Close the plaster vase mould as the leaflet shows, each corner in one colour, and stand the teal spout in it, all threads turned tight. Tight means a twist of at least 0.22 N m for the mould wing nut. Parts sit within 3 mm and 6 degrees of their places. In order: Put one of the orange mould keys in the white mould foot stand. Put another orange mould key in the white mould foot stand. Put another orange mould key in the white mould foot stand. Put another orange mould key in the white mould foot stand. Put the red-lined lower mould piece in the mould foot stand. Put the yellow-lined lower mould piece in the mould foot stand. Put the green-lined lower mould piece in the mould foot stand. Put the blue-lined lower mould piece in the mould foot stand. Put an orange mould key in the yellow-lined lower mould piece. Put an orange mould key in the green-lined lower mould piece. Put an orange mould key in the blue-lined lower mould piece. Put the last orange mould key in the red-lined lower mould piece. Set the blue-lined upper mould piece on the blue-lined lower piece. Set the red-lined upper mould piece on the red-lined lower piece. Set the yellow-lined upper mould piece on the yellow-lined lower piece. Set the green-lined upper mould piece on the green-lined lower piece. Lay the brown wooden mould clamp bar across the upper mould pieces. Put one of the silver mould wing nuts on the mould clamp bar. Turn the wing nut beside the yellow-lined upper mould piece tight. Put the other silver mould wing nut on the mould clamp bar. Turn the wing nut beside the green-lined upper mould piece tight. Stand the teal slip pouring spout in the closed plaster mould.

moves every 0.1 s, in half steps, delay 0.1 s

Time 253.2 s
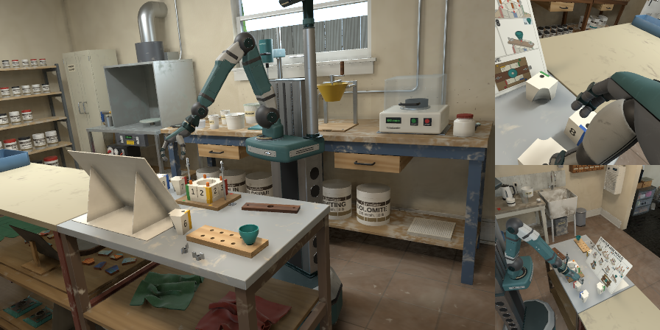C515 R409597655494590457402504522063t515508625i524586625m506586625e498484693

R443530537485528499500t500496500i500504500m500504500
R443536537485528499500i500502500
R445540538485528499500
R455540532488522500500
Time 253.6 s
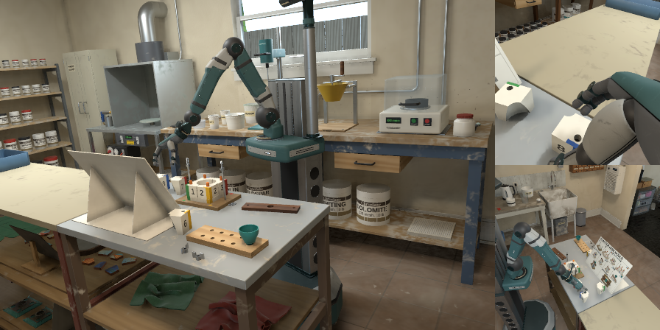C515 R396604662485584449410509542071t515504625i524590625m507590625e485488692

R469538524491516500500
R485524515
R493508508499502502500
hold
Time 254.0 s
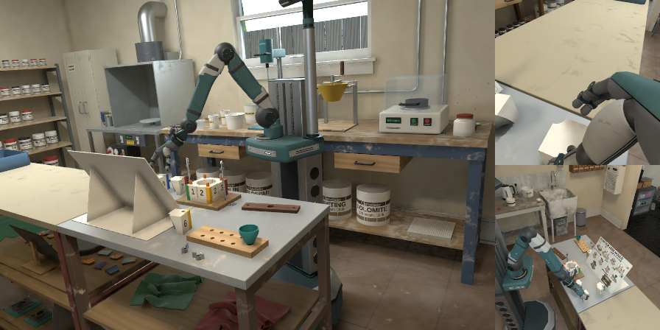C515 R390611665481582446414512549072t515503625i524590625m507590625e475493692

hold
R502520501
R502540501
R500548500
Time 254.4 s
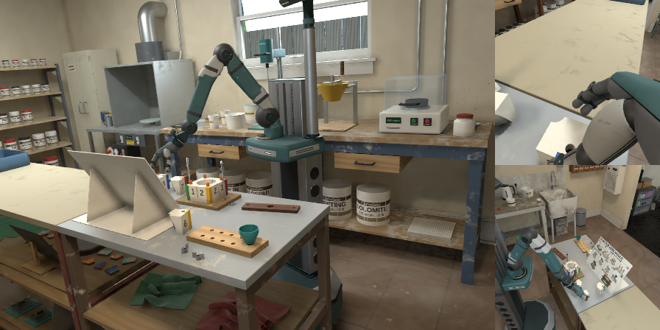C515 R391614666480582446414512550072t515503625i524590625m507590625e474494692

R500544500
R502526501
R502508501
hold
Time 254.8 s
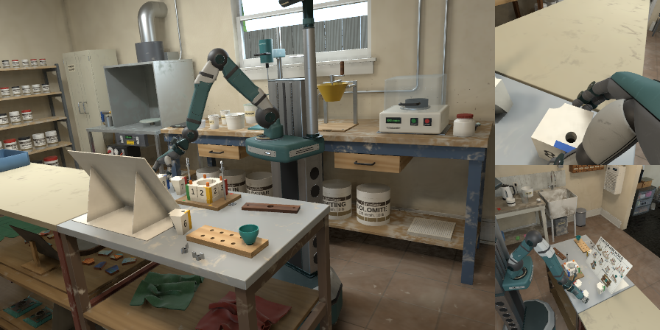C515 R391621666480582446414512549072t515503625i524590625m507590625e467498690

Rt500503500i500495500m500495500
hold
Rt500503500i500495500m500495500
Rt500503500i500495500m500495500
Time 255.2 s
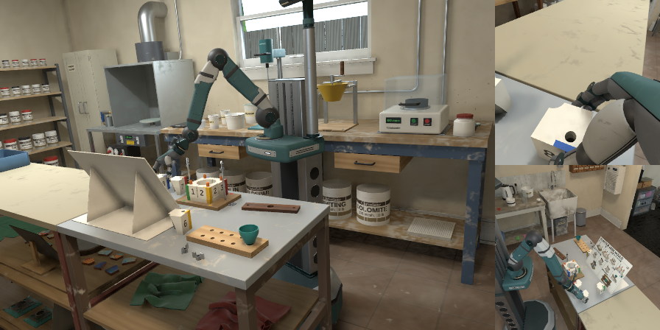C515 R391621666480582446414512550066t515505625i524586625m506587625e467498690

Rt500503500i500495500m500495500
Rt500503500i500495500m500495500
Rt500503500i500495500m500499500
Rt500503500i500495500m500501500
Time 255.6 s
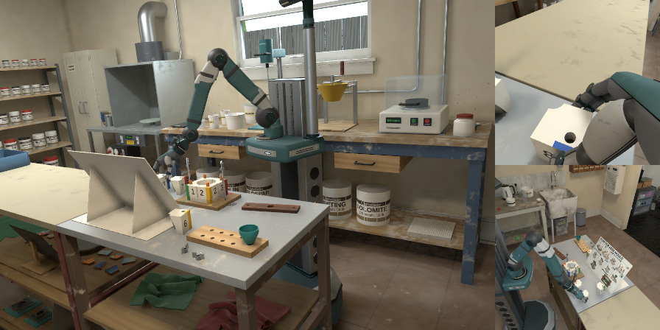C515 R391621666480582446414512550057t515509625i524580625m506581625e467498690

Rt500500499i500499500m500499500
Rt500504500i500498500m500497500
hold
Rt501506500i500496500m500496500
hold
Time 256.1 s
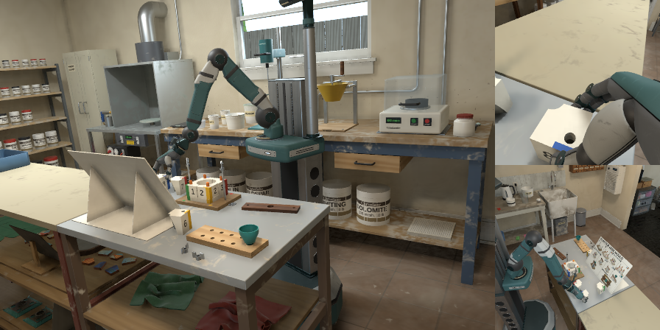C515 R391621666480582446414512550055t515510624i524579626m507580626e467498690

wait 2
R498500499504496497500m500497499
R498498499510490494500
R497498496519482490500
R494496494525474488500
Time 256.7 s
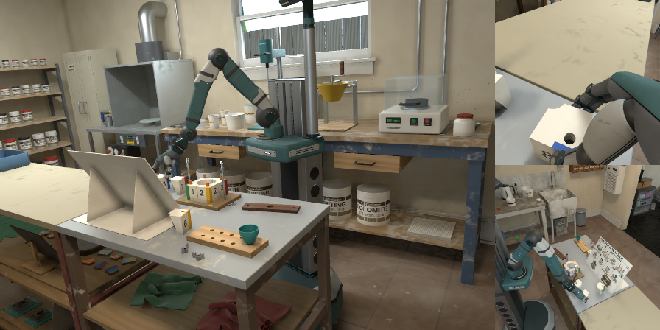C515 R391621666485585449412512546055t516509624i524578626m507580625e468498690

R493496496526468489500
R493498496528466490500
R494498494527464492500
R494498494526462494500
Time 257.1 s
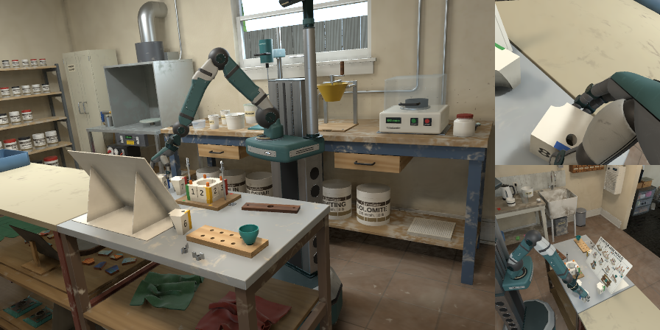C515 R390621666500593464405511528055t516509624i524578626m507579625e468498690

R495500493525460496500
R497500494524460497500
R497500494523460499500
R497500494522458501500
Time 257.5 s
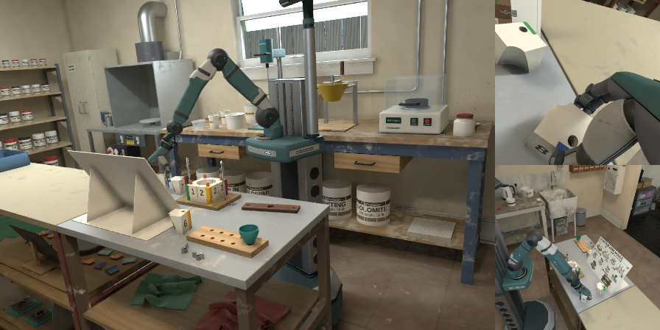C515 R389620665512598487401512498055t516509624i524579626m507579625e467498689

R497500494523458504500
R499500493521460503500
R499502493519464503500
R498502495515468506500t499506500
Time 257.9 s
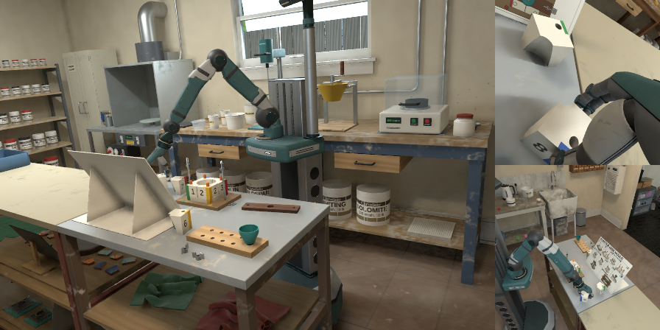C515 R389620665511599507405512470055t516509624i524579626m507579625e467499688

R500500496511478504500
R501500498508486502500
hold
hold
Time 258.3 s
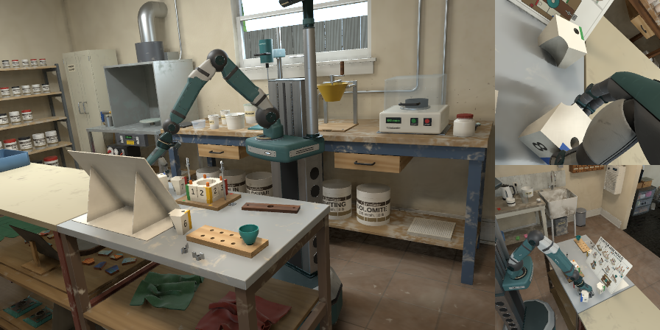C515 R388620665506598516411512457055t515509624i524579626m507579625e467499687

R500502500500500500500t500509500i499495500
Rt500517499i499491499m500494499
Rt501527496i498487498m500489498
R500496500t501528495i499486497m500488497
R503472499t502529495i499484497m499488497
R505442498t502528495m499487497
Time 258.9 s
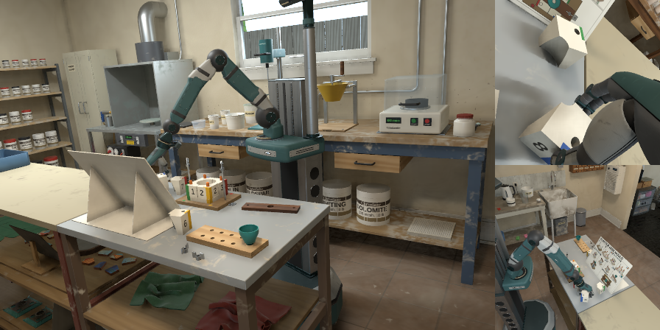C515 R388620665506598516411512457052t515511625i524578626m507578625e467499687

R519416490500496500500
R537406479500492500500
R559416471500488500500
R577432464500486500500
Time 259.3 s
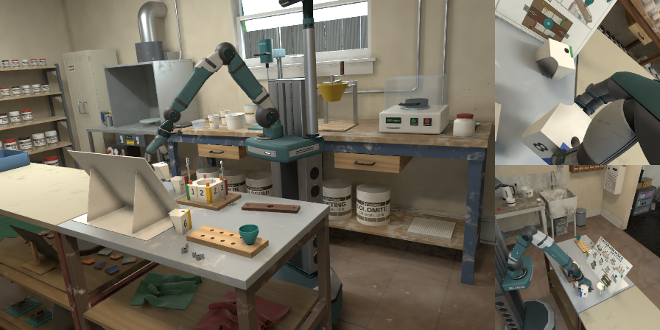C515 R393604662505598517412512454052t515511625i524578625m506578625e478491689

R588448459500484500500
R595462456500480500500
R598472454499478502500
R601476453499478502500
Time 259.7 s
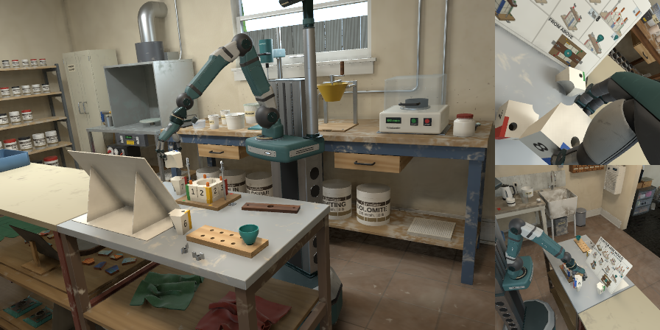C515 R411593654501598518418511443052t515511625i524578625m506578625e497484692

R603480449500476500500
R600482443500474500500
R592488436500472500500
R584494430500470500500
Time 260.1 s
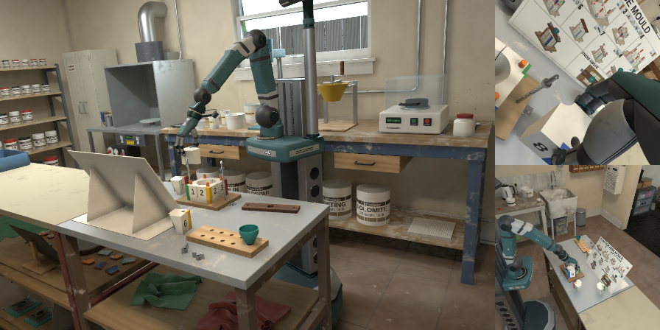C515 R432588645496598517430510430052t515511625i524578625m506578625e512481697

R563506423501474498500
R539520421501478498500
R519534435501484498500
R509538455501492498500
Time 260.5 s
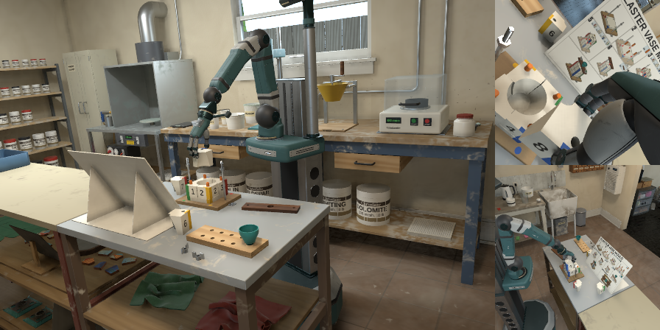C515 R444589630493598517445510417052t515511625i524578625m506578625e512481696

R506524476
R504508489
hold
R503500499500500500500
